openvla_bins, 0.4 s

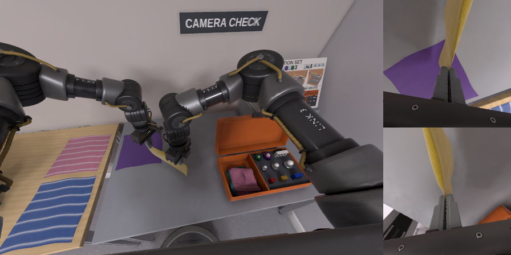R -50 150 566, 0 70 71, 50 -62 61, 2. L -205 86 628, 0 70 72, -50 62 -60, 2. Base. Head -5 46. Camera 659, 0 -69 -72

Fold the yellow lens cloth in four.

127 128 127 128 128 128 0 127 128 127 128 128 128 3 57 124 154 128 128
